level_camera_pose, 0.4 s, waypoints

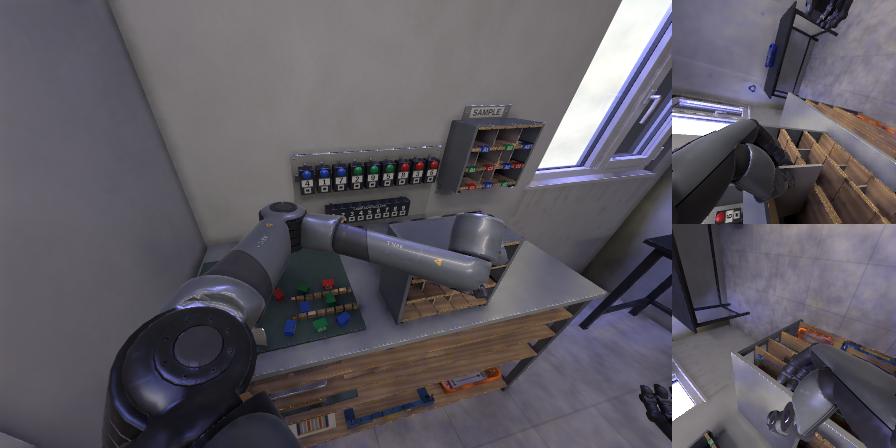R 626 475 177, 24 -11 96, 31 95 4, 40, tips 17 19 123, 26 75 125, 6 75 125, -15 75 121. L 331 389 416, -5 82 57, -99 2 -12, 0, tips 17 -38 123, 24 -53 125, 6 -52 125, -14 -43 56. Base. Head 44 33. Camera 650, 0 54 84, 100 0 0
R657619294524489596531595504040t500500500i500500500m500500500r500500500 L583597354495582557401502488000t500500500i500500500m500500500r500500500 B500500500 E500500

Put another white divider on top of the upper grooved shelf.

R657619294524489596530595504039t500501501 L582598356495582557401502488000t500501500i500499500m500499500
